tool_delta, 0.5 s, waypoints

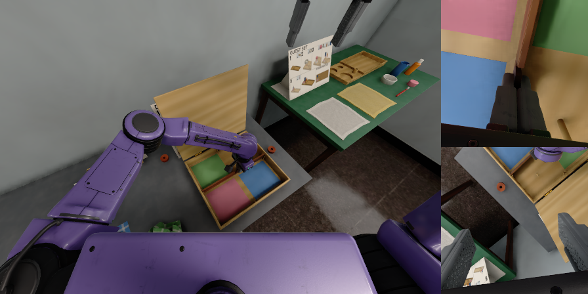R 210 145 379, 0 100 0, -100 0 0, 94. L 95 662 298, 0 100 0, -53 0 85, 5. Base. Head 0 57. Camera 710, 0 84 54, 100 0 0

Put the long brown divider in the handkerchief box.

R500500500 L500500510500500500495 B500500500 E500500
